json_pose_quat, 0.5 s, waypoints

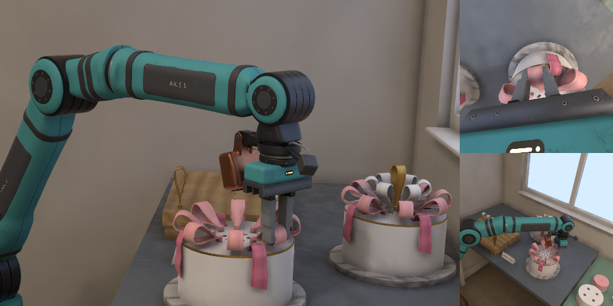R 507 -757 144, 0 0 -100, -93 -37 0, 23. Base. Camera 38 -1865 521, 32 93 -20, 95 -32 3
{"arm": {"position": [0.507, -0.757, 0.144], "rotation": [0.000, -0.829, 0.560, -0.001], "gripper": 0.023}, "base": [0.000, 0.000, 0.000]}

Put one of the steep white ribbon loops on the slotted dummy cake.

{"arm": {"position": [0.507, -0.755, 0.162], "rotation": [0.000, -0.826, 0.564, 0.000], "gripper": 0.033}}
